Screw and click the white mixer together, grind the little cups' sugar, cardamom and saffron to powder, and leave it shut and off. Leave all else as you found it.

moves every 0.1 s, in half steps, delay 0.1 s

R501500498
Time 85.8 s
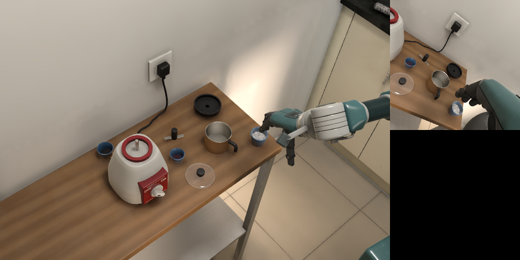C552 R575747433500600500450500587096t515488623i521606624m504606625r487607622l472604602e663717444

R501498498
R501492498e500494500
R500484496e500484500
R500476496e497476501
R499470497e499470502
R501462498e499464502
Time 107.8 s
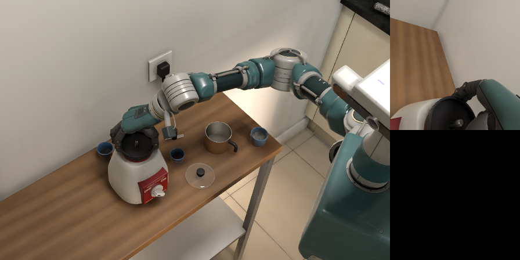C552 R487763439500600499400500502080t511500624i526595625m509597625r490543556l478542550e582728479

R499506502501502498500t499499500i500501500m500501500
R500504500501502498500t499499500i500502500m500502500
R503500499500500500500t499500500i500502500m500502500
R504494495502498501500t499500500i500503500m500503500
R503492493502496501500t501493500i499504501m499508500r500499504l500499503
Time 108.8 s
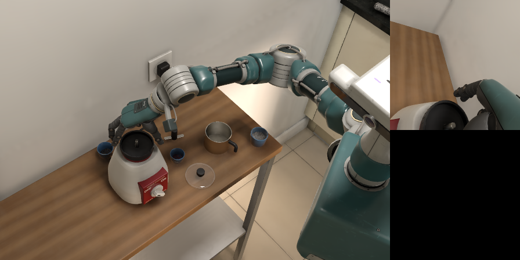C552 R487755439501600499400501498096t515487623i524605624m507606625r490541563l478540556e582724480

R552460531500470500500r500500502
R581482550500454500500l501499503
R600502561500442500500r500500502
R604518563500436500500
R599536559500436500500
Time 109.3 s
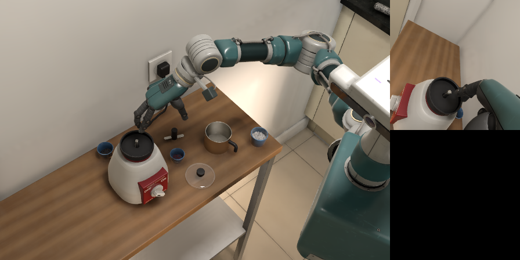C552 R508752453501600500410501456096t515488623i524606624m507606625r490541566l479539559e605719488

R594554557500438500500
R590564555500438500500
R588566554498438499500
R586566554500438500500
R583562550500442500500
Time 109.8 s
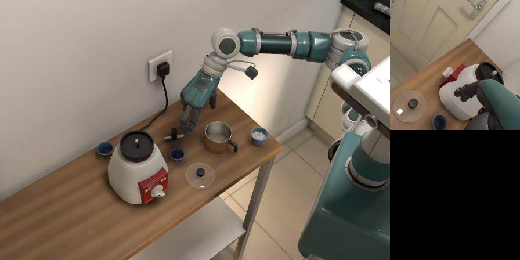C552 R532768468500600500448500415096t515488623i524606624m507606625r490541566l479539559e623718488

R570552541500452500500
R551538529500464500500e509496499
R530522516503478499500
R513508505503490499500
hold
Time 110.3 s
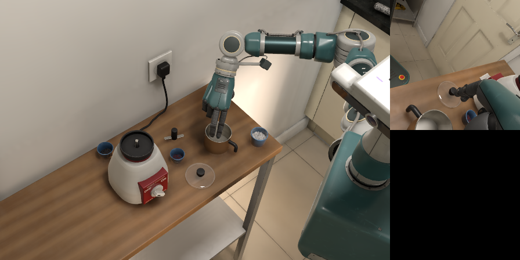C552 R544777476500600501474501403096t515488623i524606624m507606625r490541566l479539559e625717487

hold
R501500498500500500500
hold
hold
R501528498t500502501i500498501m500498500
R501556498t500503501i500497501m500497500
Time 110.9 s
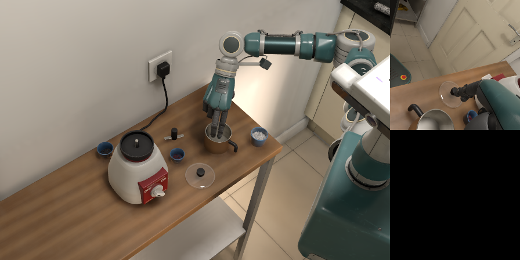C552 R544777476500600500474500403096t515488623i524606624m507606625r490541566l479539559e625718487

R501562498
R500554500t500506501i500497501m500498500
R501546498t500507501i500495500m500495500
R503540497t500507500
R501524496t500505500i500497500m500495500
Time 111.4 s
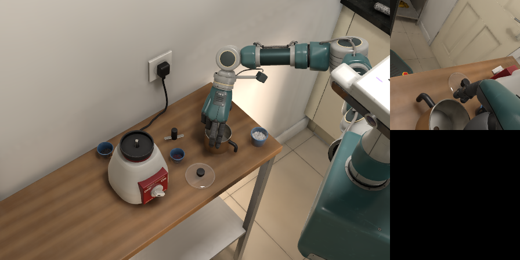C552 R544792476500600500474500403090t515495625i524599626m506601625r490541566l479539559e623724486

Rt500504500i500496500m500495500
Rt500505500i500495500m500495500
Rt500506500m500495500
Rt500505500i500496500m500495500
Rt499500500i500501500m500495500
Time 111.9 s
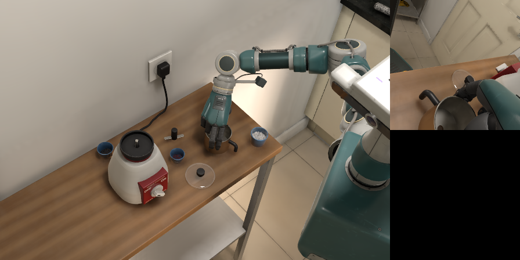C552 R544795476500600500474500403076t515502624i524594625m506593625r490541566l479539559e623724486

Rt500515500i499493501m500493500r500500499l500500499
Rt501532498i499485501m500486499r500500497l500500498
Rt503546492i499478500m500480497l501500497
Rt503544492r500500497
R501496496i498478499m499478497r500500497l501501497
R501476496
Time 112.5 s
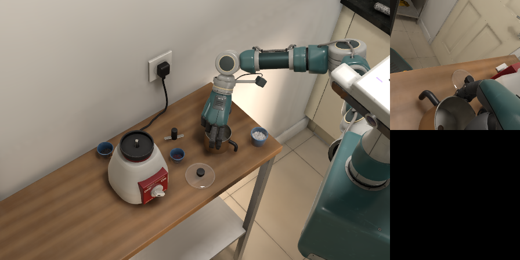C552 R544794476500600501474501403071t515506625i524592626m506593625r490541562l479539556e623724486

R498452495500498500500i498477499r500500497l500500498
R484436487500492500500i499478499r500500497l500500498
R467428476500484500500
R449418467500474500500m500478497r500501497l500501498
R440412461500468500500e423500504
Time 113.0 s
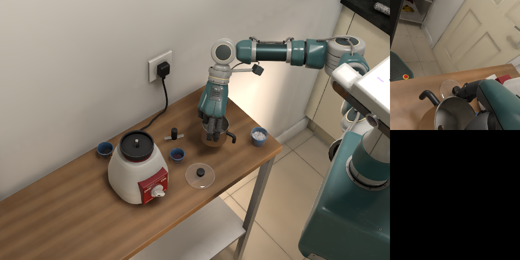C552 R538778472500600501486501401072t515505625i524592626m506593625r490541559l479540553e617722487

R435408457500468500500e411494501
R438406456501468498500r500501498l500501499
R438406456500468500500
R438410456500466500500
R434414454500466500500e393458481
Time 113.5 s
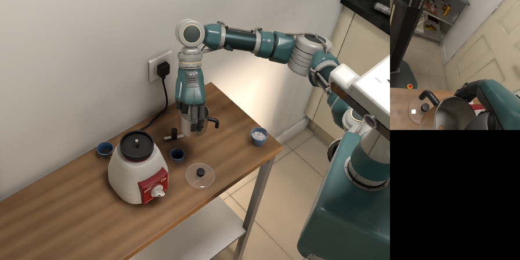C552 R520753461500600501516501401072t515505625i524592626m506593625r490542556l478541551e591720485

R427420450500466500500e393434477
R419438444500466500500e391428465
R410460439500466500500e384426450
R408476438500468500500e388444434
R413482442502470501500e397456423
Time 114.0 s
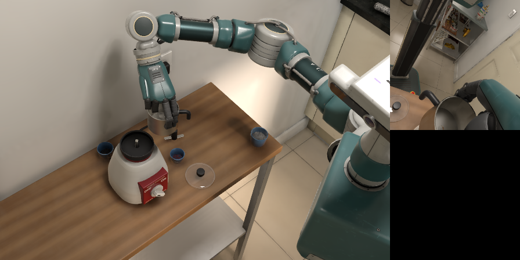C552 R498739447501600500546500411072t515505625i524592626m506593625r490542556l478541551e562702474

R433490452502476501500e417468428
R454492464502484501500e441482442
R479496483499492502500e468494468
Re487498489
hold
